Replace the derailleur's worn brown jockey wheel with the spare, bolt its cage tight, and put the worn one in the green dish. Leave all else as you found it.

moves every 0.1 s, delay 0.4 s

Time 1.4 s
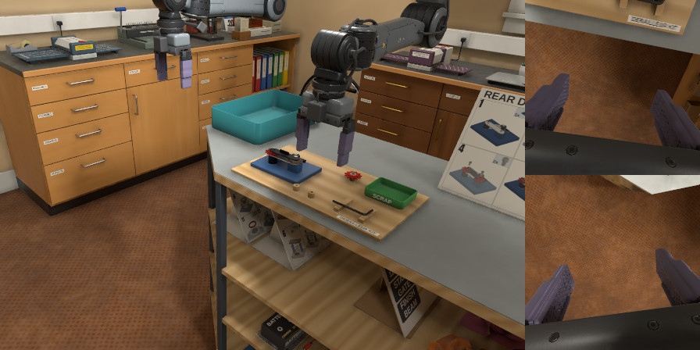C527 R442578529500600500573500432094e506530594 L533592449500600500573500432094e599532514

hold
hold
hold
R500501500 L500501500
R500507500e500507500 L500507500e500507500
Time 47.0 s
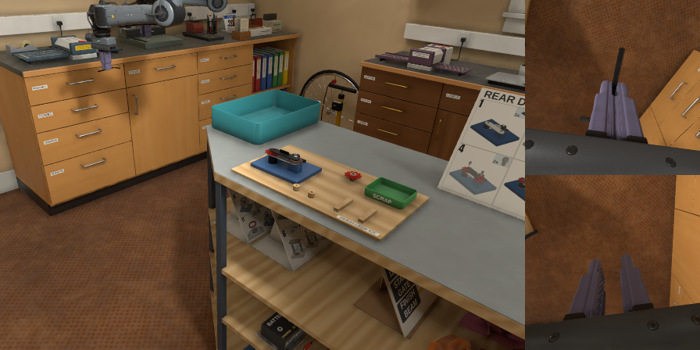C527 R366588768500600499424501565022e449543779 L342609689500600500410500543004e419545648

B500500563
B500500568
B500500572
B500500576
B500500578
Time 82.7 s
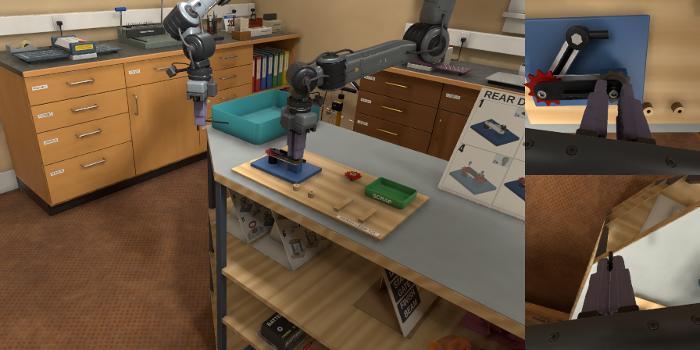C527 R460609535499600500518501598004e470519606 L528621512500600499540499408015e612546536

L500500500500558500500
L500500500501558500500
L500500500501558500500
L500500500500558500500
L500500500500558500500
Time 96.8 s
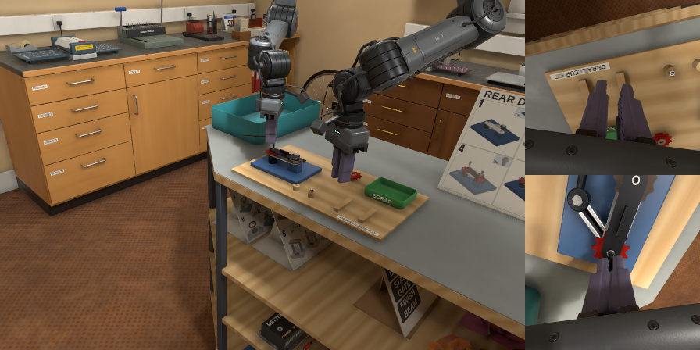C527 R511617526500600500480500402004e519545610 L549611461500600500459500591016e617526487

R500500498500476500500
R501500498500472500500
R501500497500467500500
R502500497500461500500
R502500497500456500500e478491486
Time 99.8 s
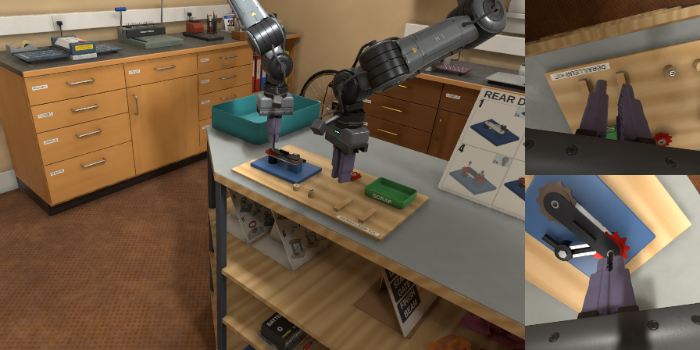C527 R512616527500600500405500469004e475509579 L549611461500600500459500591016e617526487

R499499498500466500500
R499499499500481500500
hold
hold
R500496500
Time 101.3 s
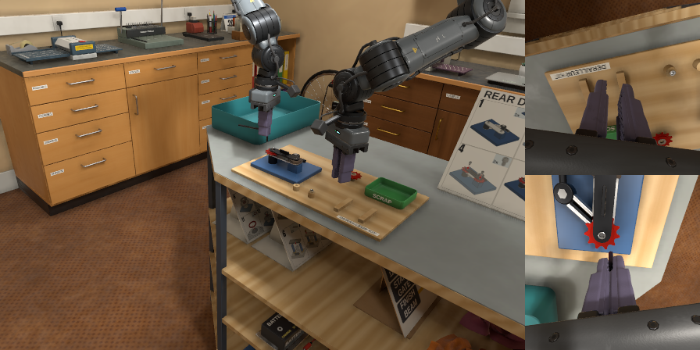C527 R505611526500600500450500413004e470497575 L549611461500600500459500591016e617526487

R476499504500542500500 L474500545500532500500
R476499504500542500500 L471500550501534500500
R476499505500542500500 L471500551500535500500e476504512
R477499504500542500500 L471500551500535500500e475504514
R476499505500543500500 L471500551500535500500e472501513
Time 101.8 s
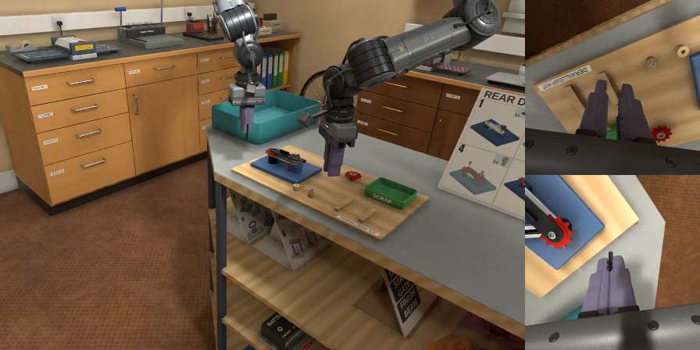C527 R490610529500600500401500485004e464502588 L542611473500600500489500599016e612527490

R476498504500543500500 L471499549500535500500e469499512
R476498504500542500500 L471500550500534500500e468498514
R477499504500542500500 L472500549501534500500
R477499504500542500500 L474501547501533500500e464489511
R477499504500541500500 L481506532500526500500e470486505
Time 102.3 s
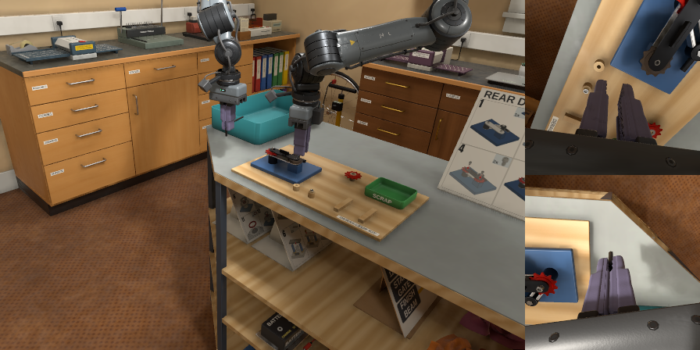C527 R478610531500600500417500556004e463505594 L528611499500600500548500588016e601529496

R478499504500539500500 L490511516500519500500e480489501
R484499502500530500500 L497508506500510500500e491494500
R489499501500520500500
R494499500500510500500 L500500500
hold
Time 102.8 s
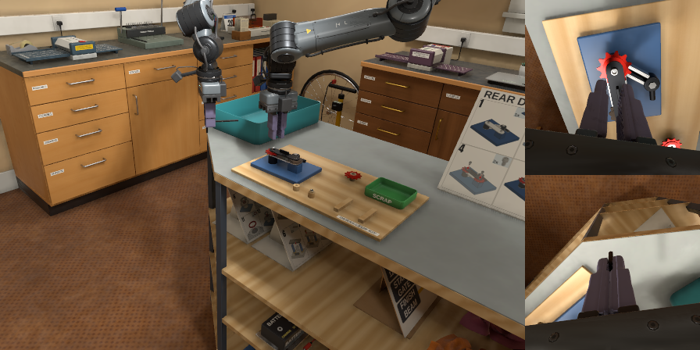C527 R465609534500600500483500599004e462507600 L514612524500600500590500544016e583524502

hold
hold
hold
L501510500e497499500
L501519500e494497502
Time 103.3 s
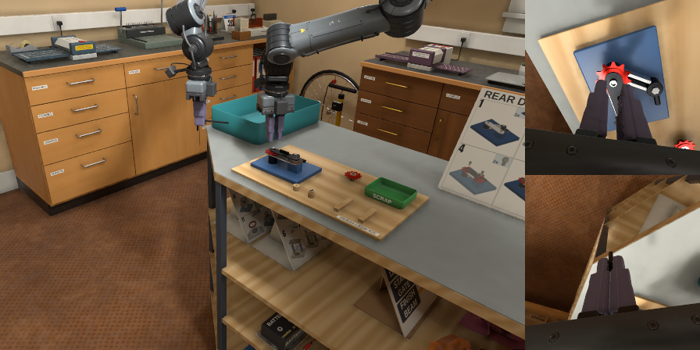C527 R460609535500600500517500599004e462508602 L513614525500600500593500536016e580523502

R500500501 L500517500e494497502
L499510500e495497501
hold
hold
hold
L500500500500500500484
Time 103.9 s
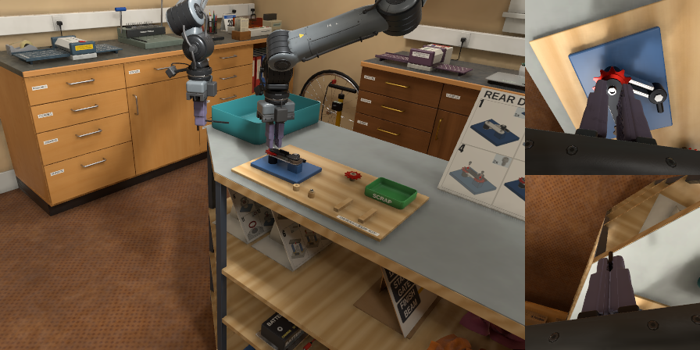C527 R460609535500600500517500599004e462508602 L513620525500600500593500536016e578522503

hold
Le497497498
L500501500
hold
hold
hold
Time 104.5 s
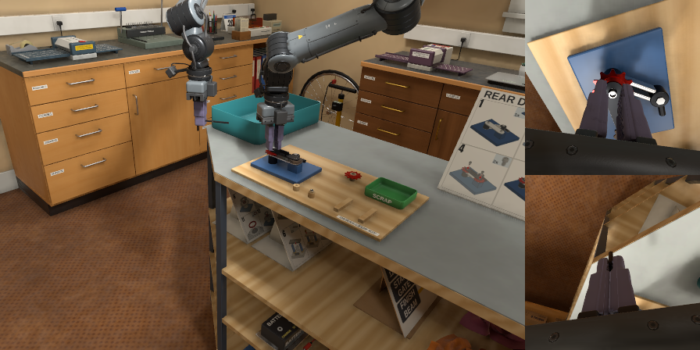C527 R460609535500600500517500599004e462508602 L513621525500600500593500536010e578522503

hold
L500500500500479500500
L500500500500458500500
L500500500500449500500
L500500500500444500500
L500500500500442500500e514517515
L500500500500442500500
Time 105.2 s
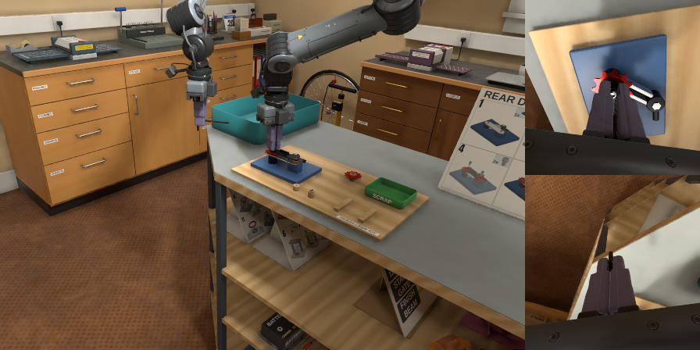C527 R460609535500600500517500599004e462508602 L513621525500600500583500556008e578522503

L500500500500442500500
L500500501500442500500
L500500501500442500500e516516521
L500500501501442500500
L500500501501442500500
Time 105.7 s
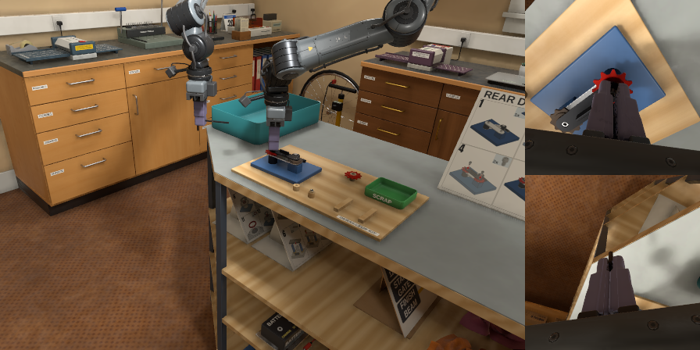C527 R460609535500600500517500599004e462508602 L513621525500600500479500598007e586531511

L500500501500442500500
L499500501500442500500
L499500501500441500500
L499500501500441500500
L499501501501442501500
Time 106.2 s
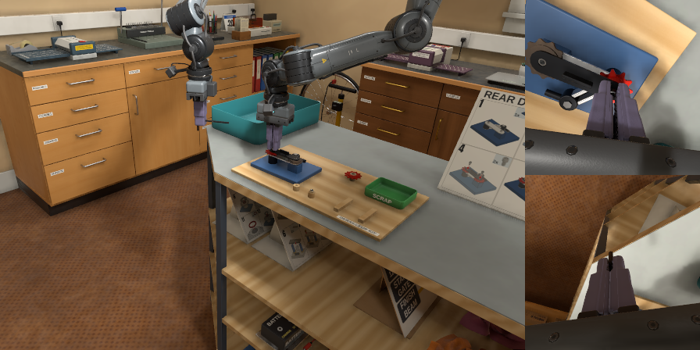C527 R460609535500600500517500599004e462508602 L513621525500600500406500535007e592538520

L499501501500442501500
L499500501500442500500
L499500501501442500500
L499500501500442501500
L499501501500442500500
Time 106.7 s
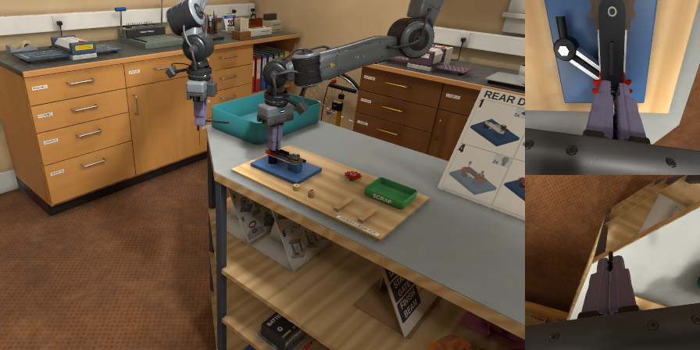C527 R460609535500600500517500599004e462508602 L513621525500600500429500430008e599542532

L499501500500442500500
L499501500500442501500e496499510
L499501500500442501500e498499504
L499501500500442500500e499500500
L499500500500442500500e499500500
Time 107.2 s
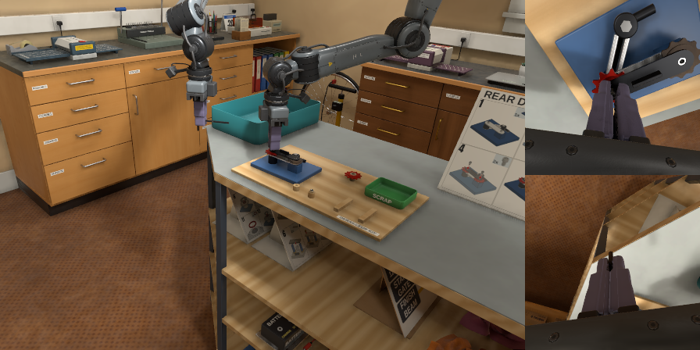C527 R460609535500600500517500599004e462508602 L513621525501600500542500409008e599543541

L499500500500442500500e500500500
L499500500500442500500e500500500
L499501500499446500500e500500500
L500501500499453500510e500500499
L500501500500470500508
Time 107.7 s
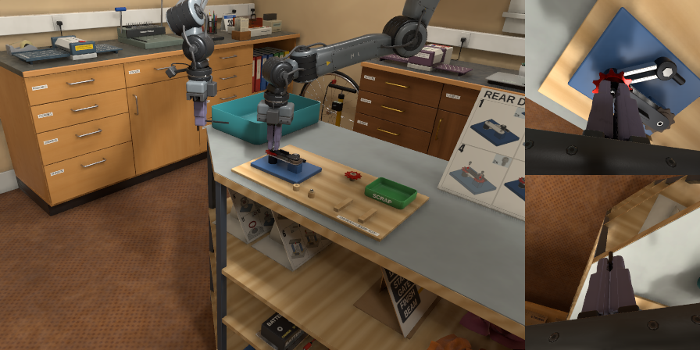C527 R460609535500600500517500599004e462508602 L513621525500600501599500487007e598543543

L500501500500486500500
hold
L499499499500499501500
L499499499
hold
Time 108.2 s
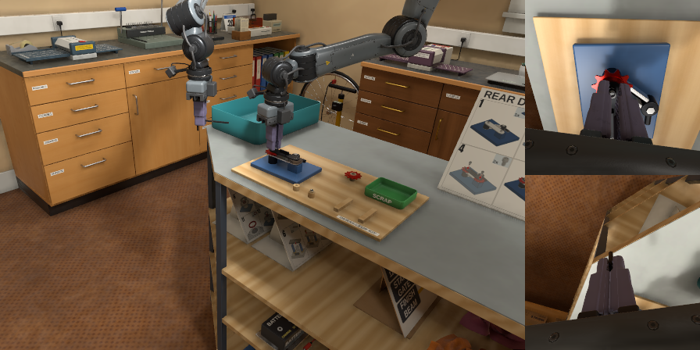C527 R460609535500600500517500599004e462508602 L513621525500600501578499563017e598543543

hold
hold
L500500500499521500500
L500500500499542500500
L500500499500552500500
L500500500501556500500
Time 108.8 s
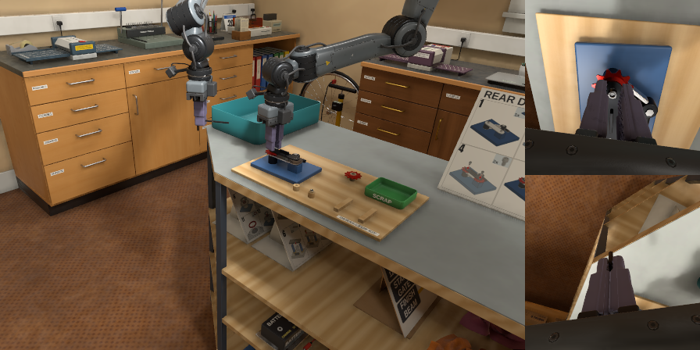C527 R460609535500600500517500599004e462508602 L513621525500600501576500565016e598543543

L500500501500557500500
L500500500500558500500e498498482
L500500500500558500500
L500500499500558500500
L500501500501558499500
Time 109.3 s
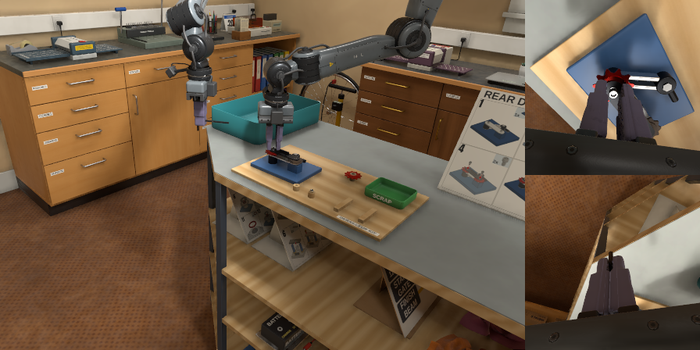C527 R460609535500600500517500599004e462508602 L513621525500600500599500485016e600543537

L500500500501558499500
L499499500500557500500e487490477
L500500500500557500500
L500500500501558500500
L500500501501558500500
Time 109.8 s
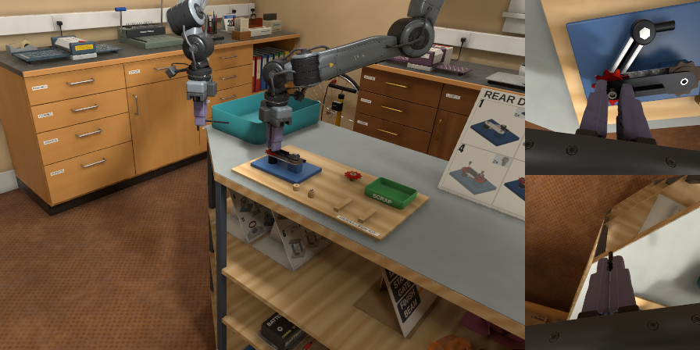C527 R460609535500600500517500599004e462508602 L513621525500600500529500404016e596540526

L500500500500557500500
L500500499500557500500
L500500500500558499500
L500499500500558499500
L499499500500558500500
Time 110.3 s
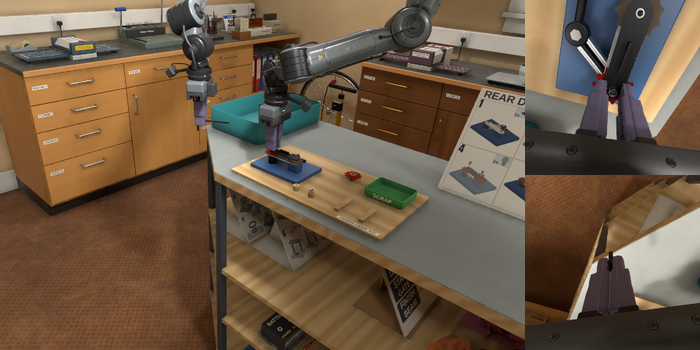C527 R460609535500600500517500599004e462508602 L513621525499600500434500425016e590535515

L500500500500558500500
L500500500501558500500
L500500501501558500500
L500500500500558500500
L500500500500558500500
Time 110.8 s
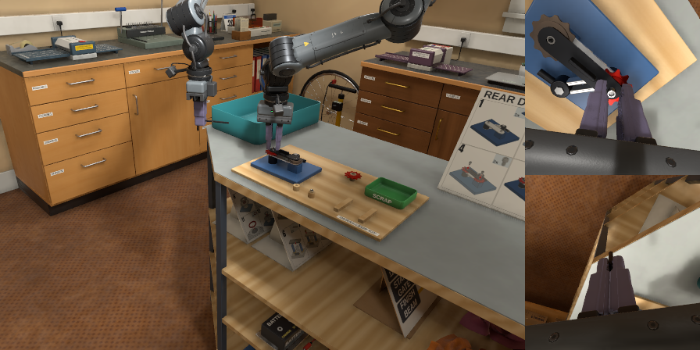C527 R460609535500600500517500599004e462508602 L513621525500600500403500526016e581526506

L499499500500558500500
L500499500500558500500
L500500501500558500500
L500500500500557500500
L500500500501553500500
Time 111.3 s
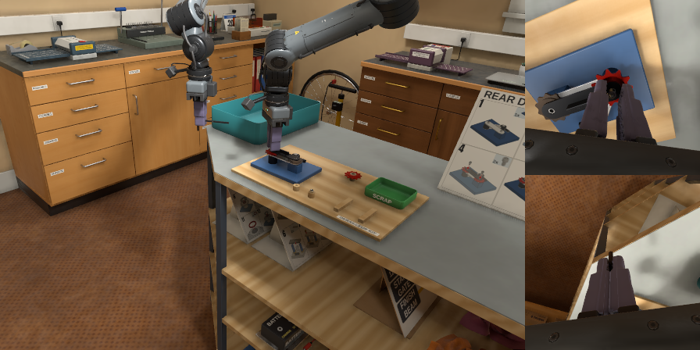C527 R460609535500600500517500599004e462508602 L513621525500600500493500600016e573515500

L500499500501547500492
L500499500500531500500
L500500500500514500500
L500500500500504500500
hold
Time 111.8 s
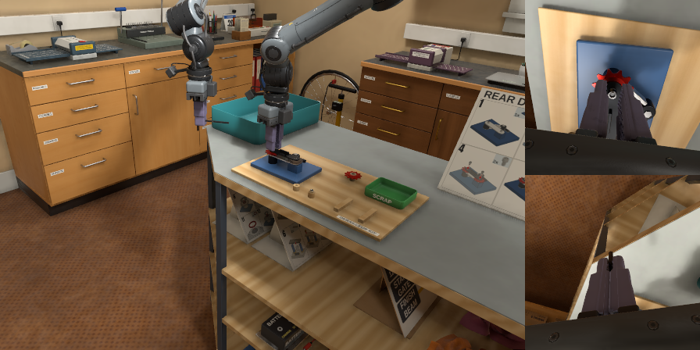C527 R460609535500600500517500599004e462508602 L513621525500600500579500562016e567508499

L500500500500500500500
hold
hold
hold
L500500500500479500495
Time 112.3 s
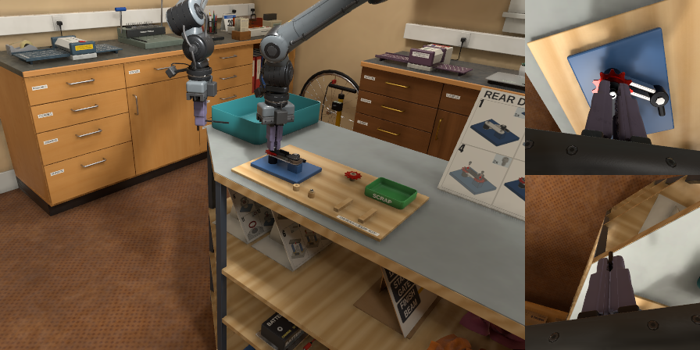C527 R460609535500600500517500599004e462508602 L513621525500600500593500536009e565505499

L500500500500458500495
L500500500500448500495
L500500500500444500500
L500500500500443500500
L500500500500442500500
L500500500501441500500
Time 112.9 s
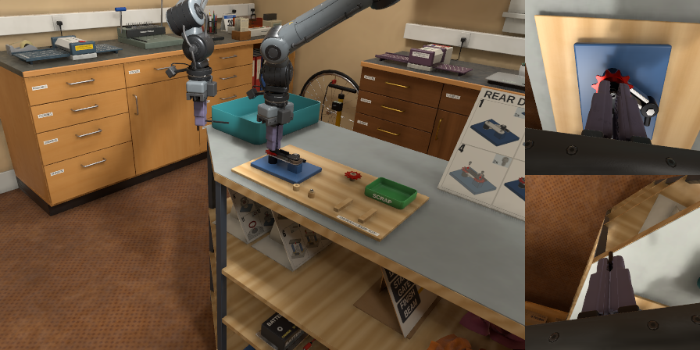C527 R460609535500600500517500599004e462508602 L513621525500600500571500571009e567508499

L500500501501442500500e515519507
L500500501500442500500
L500500501500442500500
L500500501500442500500
L500500501501442500500
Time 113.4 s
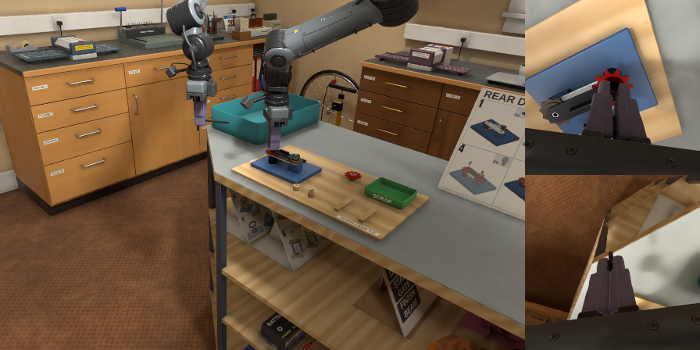C527 R460609535500600500517500599004e462508602 L513621525500600500468500595008e574517500

L500500501501442500500
L499500501500442500500
L499500501500442500500
L499500501501442500500
L499500501501442500500
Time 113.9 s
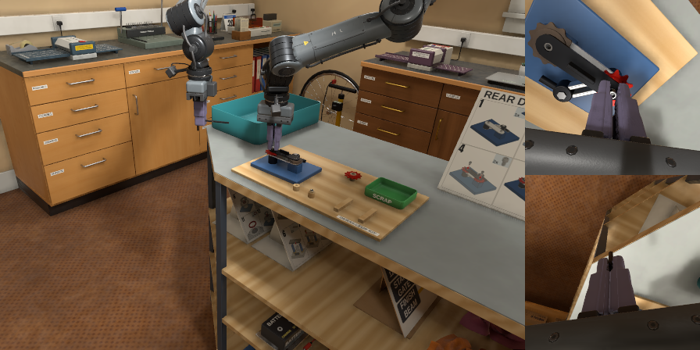C527 R460609535500600500517500599004e462508602 L513621525500600500401500512008e582526506

L499500501500442500500
L499500501500442500500
L499500501500442501500
L498500501500442501500
L498500501500442500500
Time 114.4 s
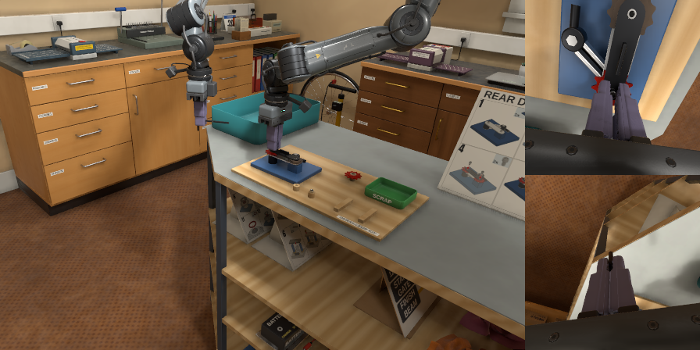C527 R460609535500600500517500599004e462508602 L513621525500600500445500416008e589534515

L499500500501441500500
L499500500500442501500
L499500500500442501500
L499500500500442500500
L499500500500442500500
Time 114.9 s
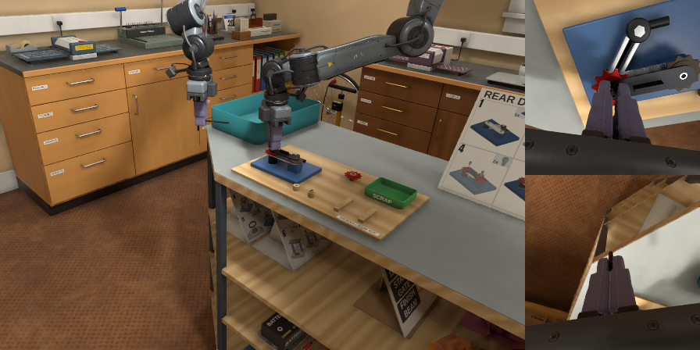C527 R460609535500600500517500599004e462508602 L513621525501600500552499415008e597541528

L499500500500442500500
L499500500500446500500
L500500500500454501510
L500500500500470501507
L500500500500486500500
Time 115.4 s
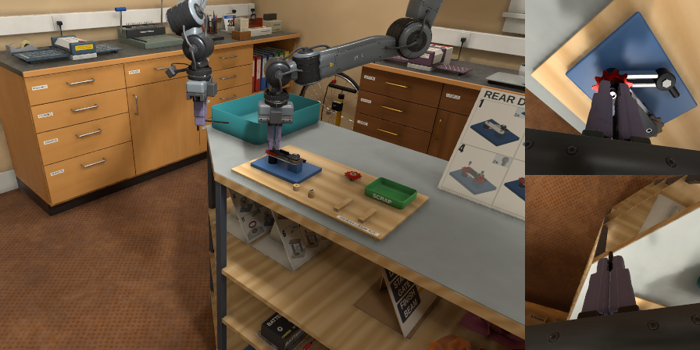C527 R460609535500600500517500599004e462508602 L513621525501600500598499521008e599543539

hold
hold
L500500500500500500500
hold
hold
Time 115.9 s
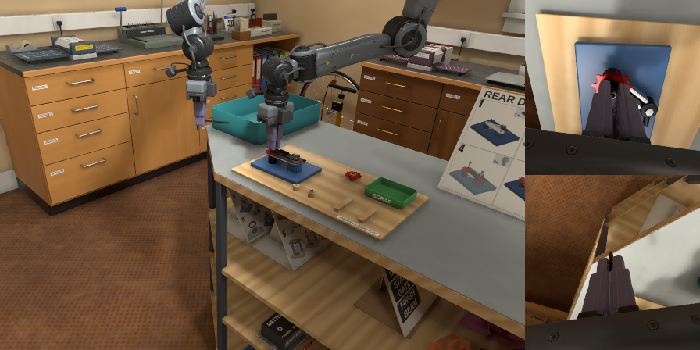C527 R460609535500600500517500599004e462508602 L513621525500600500576500565008e598543543

hold
L499499500500521500500
L499500500500542500500
L500500499500552500500
L501500500500556500500
L500500500500558500500e501498483
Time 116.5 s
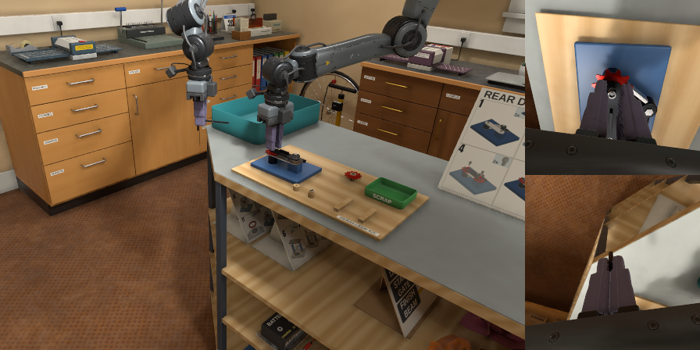C527 R460609535500600500517500599004e462508602 L513621525500600500579500562015e599543542

L500500500500558500500
L500500499501558500500
L500500500501558500500
L500500500500557500500
L500500500500558500500e488492477
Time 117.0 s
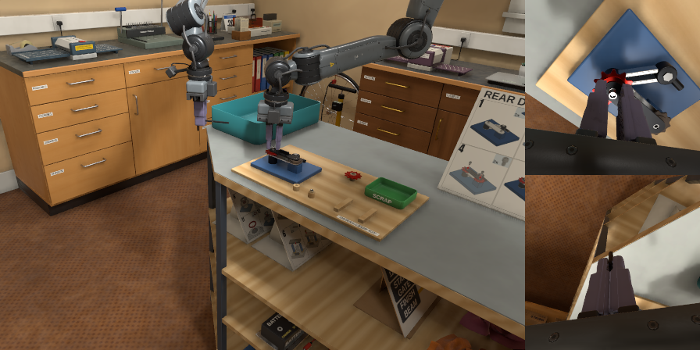C527 R460609535500600500517500599004e462508602 L513621525500600500596500474015e600543536

L499500500501558500500
L500500499501557499500
L500500501500558499500
R500500500 L500500500500558500500
L500500499501557500500
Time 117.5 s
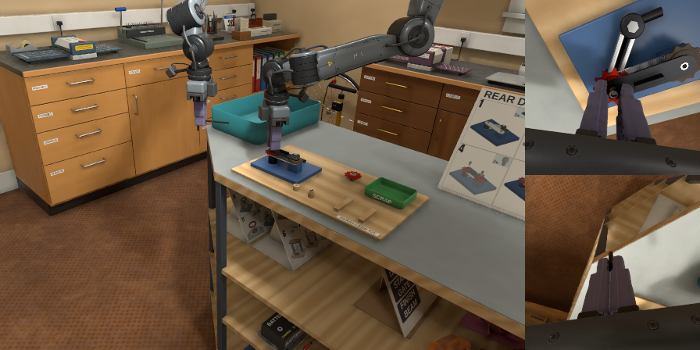C527 R460609535500600500517500599004e462508602 L513621525499600499507499400015e594539523

L500500499501558500500
L500499501500558500500
L500499501500558500500
L500500500500558500500
L500500499500558500500
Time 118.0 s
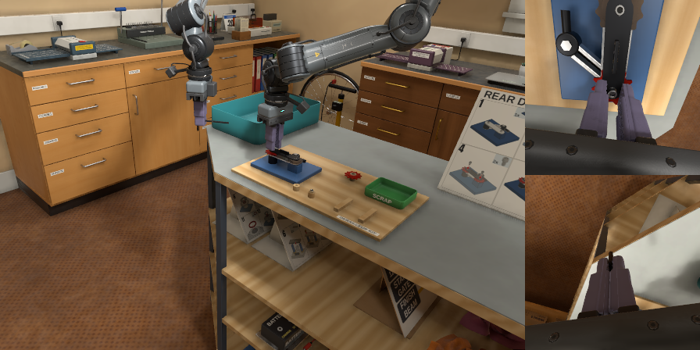C527 R460609535500600500517500599004e462508602 L513621525500600500419500441015e588533513

L500500500500558500500
L499500500500558500500
L499499501500558500500
L500499500500558500500
L500500500500558500500
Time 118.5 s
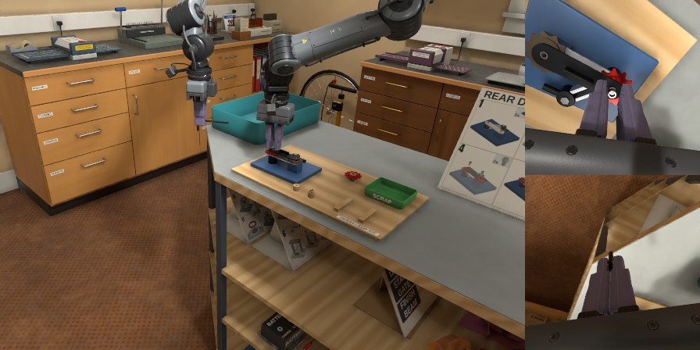C527 R460609535500600500517500599004e462508602 L513621525500600500412500547015e580524504

L500500500500558500500
L500500501500558500500
L500500500500557500500
L500499500500554500500
L500499500500547500492
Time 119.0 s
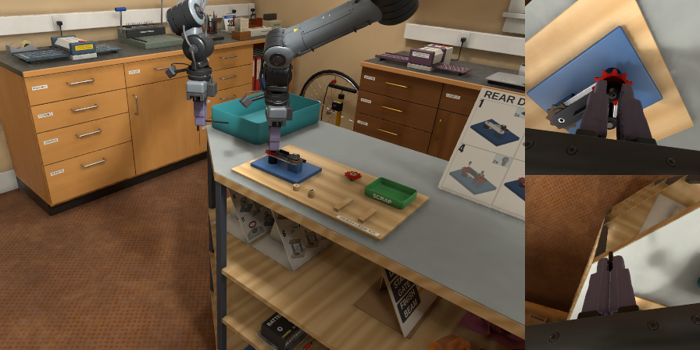C527 R460609535500600500517500599004e462508602 L513621525500600500504500600015e573515500

L500500500500530499500
L500500500500514499500
hold
hold
hold
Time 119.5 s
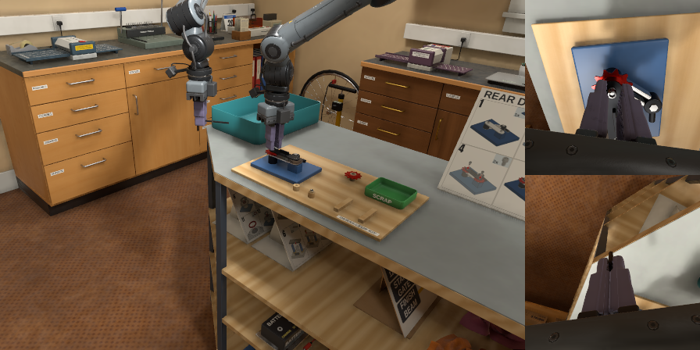C527 R460609535500600500517500599004e462508602 L513621525500600500591500543015e565506499

hold
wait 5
L501500499500478500495
L501500499500456500495
L501500500500447500495
L501500500500443500500
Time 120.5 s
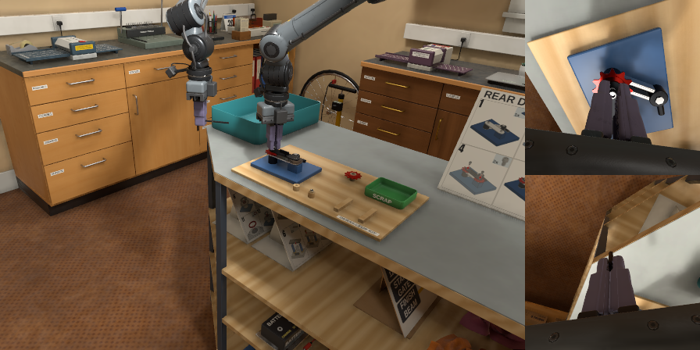C527 R460609535500600500517500599004e462508602 L513621525500600500593500536009e564505499

L501500500500441500500
L501500500500442500500
L501500500500442500500e516519506
L501500500500441500500
L501500501501441500500
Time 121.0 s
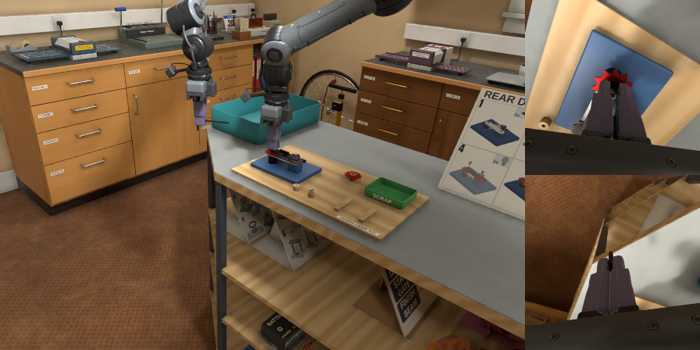C527 R460609535500600500517500599004e462508602 L513621525500600500532500595009e570512499

L501500501501442500500
L501500501501442500500
L501500501500441500500
L500500501500441500500
L500500501501442500500
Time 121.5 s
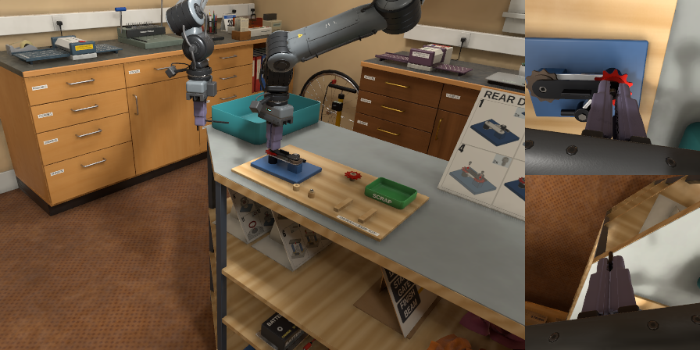C527 R460609535500600500517500599004e462508602 L513621525500600500421500562009e579523503

L500500501501442500500
L500500501501442500500
L500500501501442500500
L499500501500441500500
L499500501500442500500
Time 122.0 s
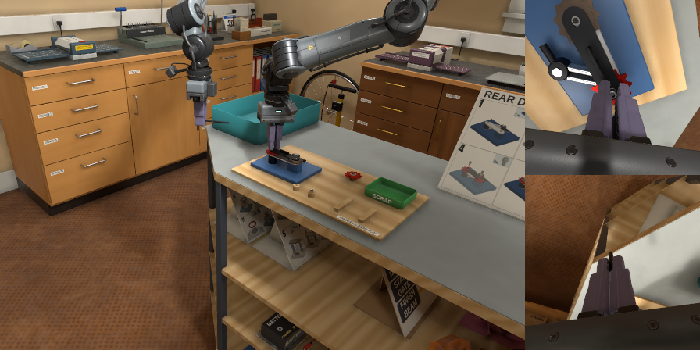C527 R460609535500600500517500599004e462508602 L513621525500600500410500456009e586531510

L499500501501442500500
L499500501501442500500
L499500500500442500500
L499500500500442500500
L499500500500441501500
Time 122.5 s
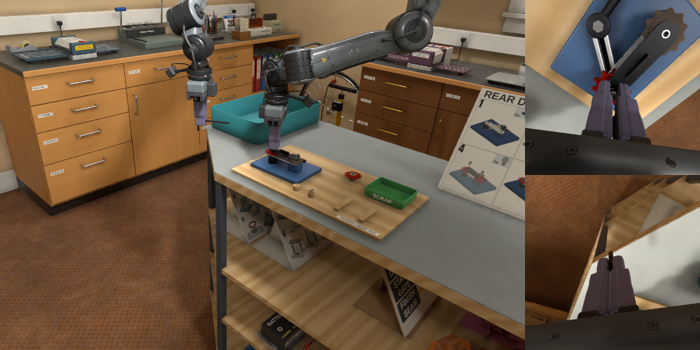C527 R460609535500600500517500599004e462508602 L513621525500600500490500401009e593538520

L499500500500441501500
L499500500501442500500
L500500499501442500500
L500500499500442500500
L500500500499445500500
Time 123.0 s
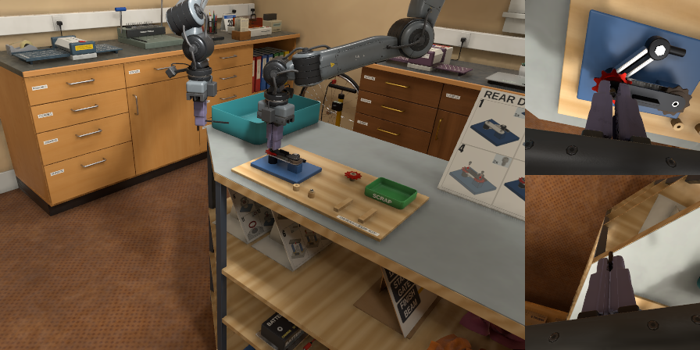C527 R460609535500600500517500599004e462508602 L513621525500600500591500458009e600543534

L500500500499452500500
L500498500499471500500
L500497500
L500498499500499500500
hold
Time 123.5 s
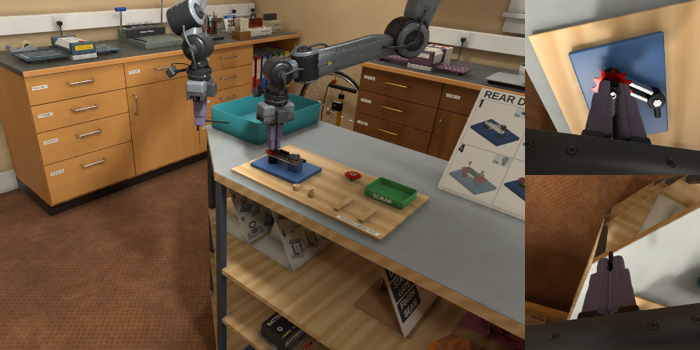C527 R460609535500600500517500599004e462508602 L513621525500600501586500551009e599543541

hold
L500497500
L501493499500502500500
L502489496500510500500
L504488491500519500500
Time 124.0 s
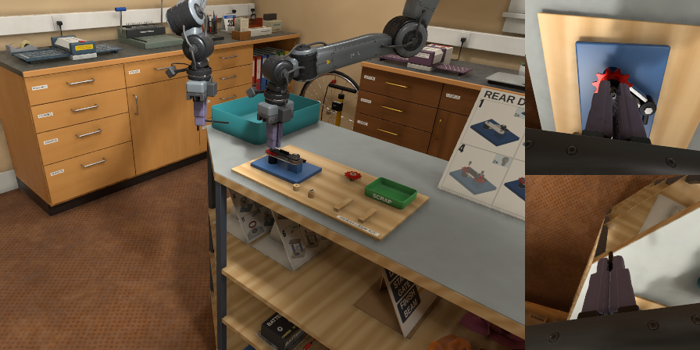C527 R460609535500600500517500599004e462508602 L513620525500600501576500565009e599543543

L507492482500530500500
L511497475500538500500
L513500471500542500500
L513500471500543500500
L512500471500542500500
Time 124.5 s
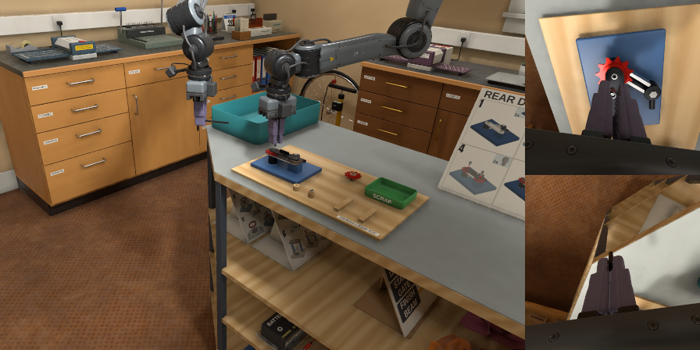C527 R460609535500600500517500599004e462508602 L514615522500600500588500547009e601544541

L512500471500542500500e502498483
L512500471500543500500
L513501471500543500500
L512503474500542500500
L510506477500542500500
